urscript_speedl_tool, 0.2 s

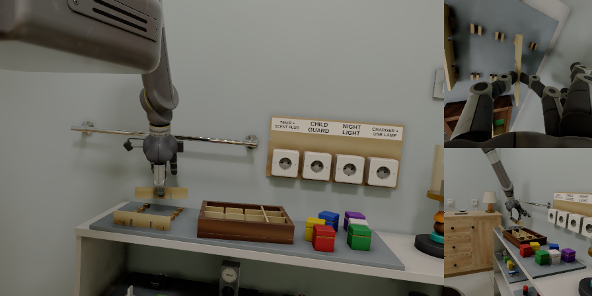R -165 230 1033, 2 95 31, -8 -30 95, 0, tips 0 -12 175, 30 108 170, 0 10 177, -30 108 170. Camera 323, 1 9 100, 100 -7 0

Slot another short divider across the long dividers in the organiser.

speedl(in_tool([-0.102, -0.034, -0.076, 0.21, 0.23, -1.05]), a=5)
rq_move(255)
set_thumb([0.000, 0.006, 0.001])
set_index([0.000, -0.023, 0.011])
set_middle([0.000, 0.000, 0.000])
set_ring([0.000, -0.021, 0.012])
